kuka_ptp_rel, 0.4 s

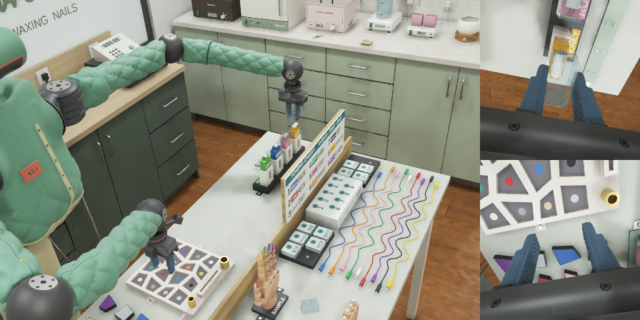R joints 94 31 -116 129 -104 70 23, 514 -21 148, 0 0 -100, 98 -21 0, 50. L joints 85 79 -95 75 91 -79 -107, 709 840 202, 0 0 -100, -97 23 0, 27. Torso joints 827. Base. Camera 1162 -902 1246, -31 76 -57, 94 32 -9

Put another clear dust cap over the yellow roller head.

L: PTP_REL {A1 -0.73, A2 -0.53, A3 -0.02, A4 -0.96, A5 0.18, A6 0.74, A7 -0.43}
L: GRIP(22.4)
